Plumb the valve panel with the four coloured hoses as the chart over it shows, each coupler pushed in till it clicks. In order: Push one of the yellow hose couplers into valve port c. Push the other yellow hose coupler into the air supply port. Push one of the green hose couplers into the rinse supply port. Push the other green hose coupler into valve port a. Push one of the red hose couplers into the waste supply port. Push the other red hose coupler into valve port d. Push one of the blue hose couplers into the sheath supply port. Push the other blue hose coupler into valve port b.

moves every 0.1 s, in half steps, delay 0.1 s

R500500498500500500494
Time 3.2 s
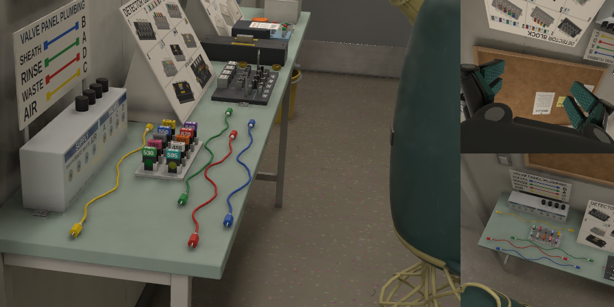C522 R526565724400506499501489401112e671639755

R492502494503500497500
R480504484507500494487
R457510467515500486500
R434520450527502477491
R421526439533500469500
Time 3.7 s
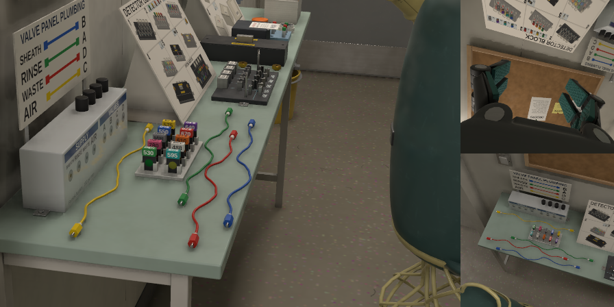C522 R520567720401514499500497400096e667633759

R422532435536498464500
R430538433540496463489
R436546434542494461500
R444552432541492459487
R453560429541486459500
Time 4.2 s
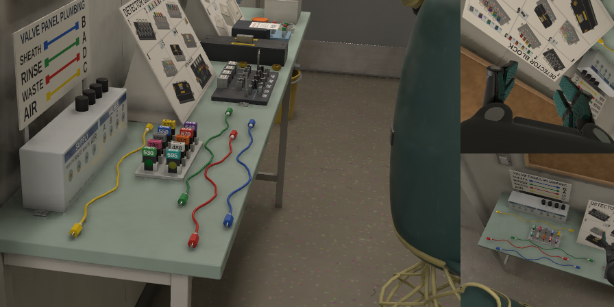C522 R500578703411545507509532406075e641599769

R461566427539482459489e392390490
R466570428537480458500
R467574426537476458492
R467580424535470458500
R467582424531466459496
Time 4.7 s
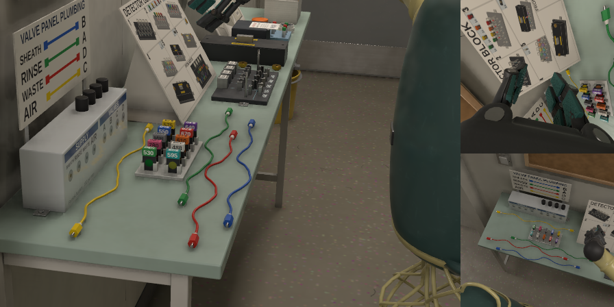C522 R489598683432572513542553427048e611570766

R468586419528462462500
R467590418522458466500
R466594420517458469500e389474451
R460594430514458472500e393492452
R451596444511460477500
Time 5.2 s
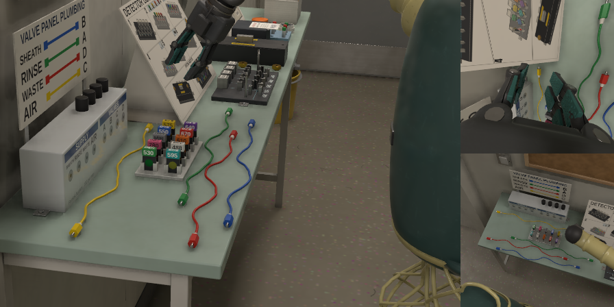C522 R480622662454588511580546462044e579554754

R445592460506464482500
R449578478503472487500
R456558490502482493500
R468538498500490498500
R481520499
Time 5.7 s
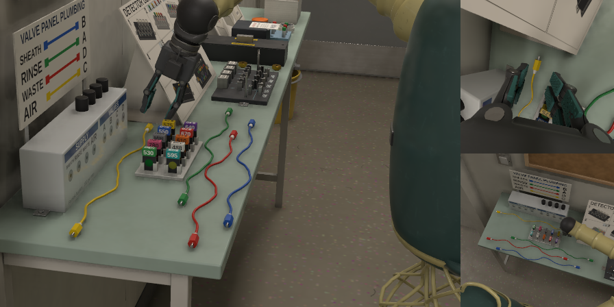C522 R467643654465593506593535487044e558557744

R492506502
hold
hold
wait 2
R496506501500502500488
R492512502
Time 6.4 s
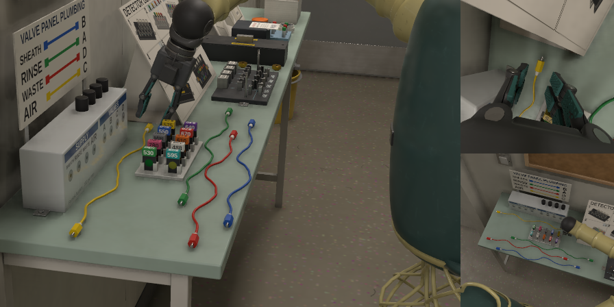C522 R465645655464593505592536487044e556559743

R490516502
R492516502500500500496
R492518502e492514500
R492520502500502500497e492514500
R494518501e494510500
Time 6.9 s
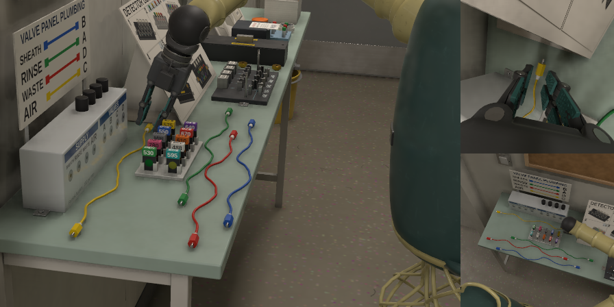C522 R463649655465593505592536486027e554561743

R496514501502500500497
R498508499
R498504499
hold
hold
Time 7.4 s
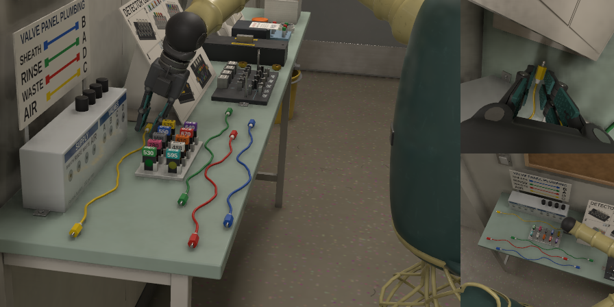C522 R462652656465594506592535486021e553562742

R500504498500500500479
hold
hold
hold
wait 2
R500486498
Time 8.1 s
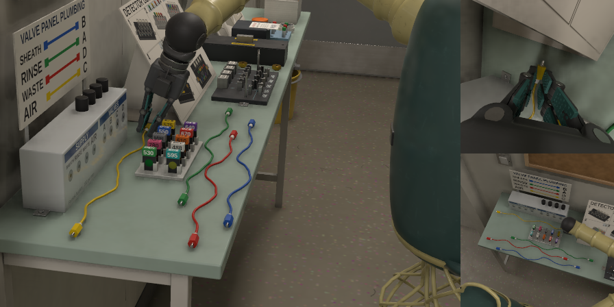C522 R462653656465593506592535486013e553562742

R501466496500498498500
R504434491501482496500
R507410488500464492500
R508398490500452490500e532480513
R508400490498446490500
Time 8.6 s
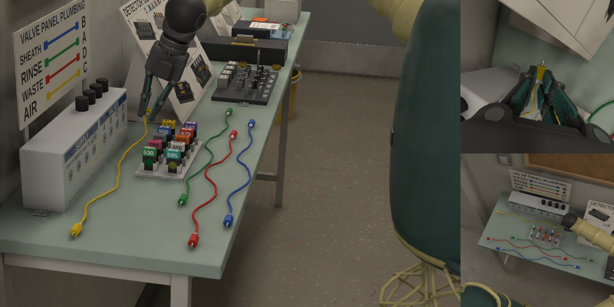C522 R462640654467594502594533499013e556557743

R511408485498444492500
R512416474497442495500
R517432459495442497500
R517452444493442498500
R519478435492442500500
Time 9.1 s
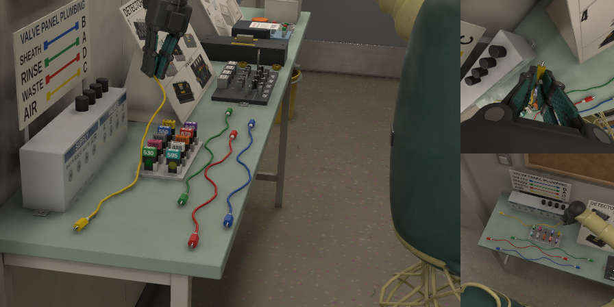C522 R466617648476596485584528546013e562554745

R518500430490442502500
R512526431489442505500
R500550440489444507500
R486574462488446509500
R475588484486448510500
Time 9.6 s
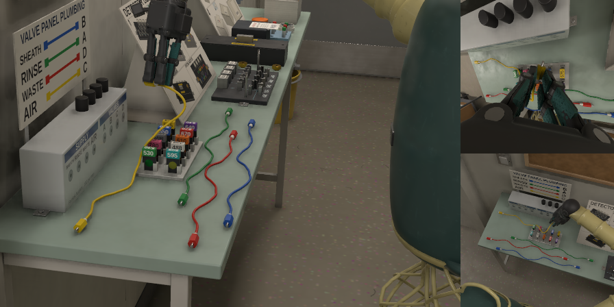C522 R469619631486594467548535580013e554560742

R471584499488456509500
R472572505492468508500
R481552505495484505500
R490532502499494502500
R496514501
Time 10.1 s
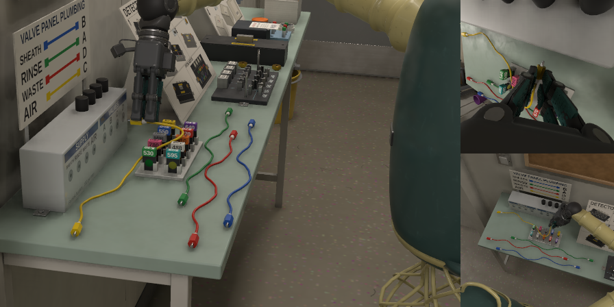C522 R462638630493589456516545588013e548576743

hold
hold
hold
R498498499
R493498498
R489498499
